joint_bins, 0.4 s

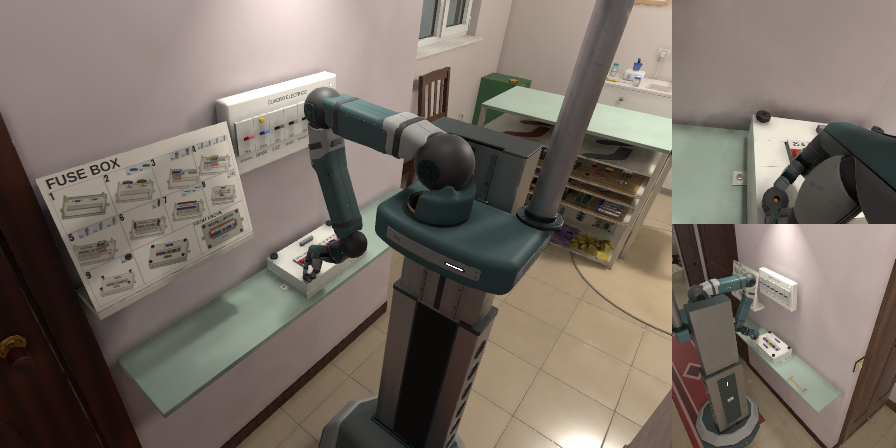R joints 94 80 126 -70 34, 55 -371 81, 34 -23 -91, -51 -86 2, 8, tips 9 30 123, 15 61 125, 7 45 62. Torso joints 888. Base. Camera 754 339 936, -63 -54 -56, -66 75 3

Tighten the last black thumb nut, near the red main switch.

129 137 126 112 152 0 124 118 133 126 139 134 128 128 128 128 128 128 128
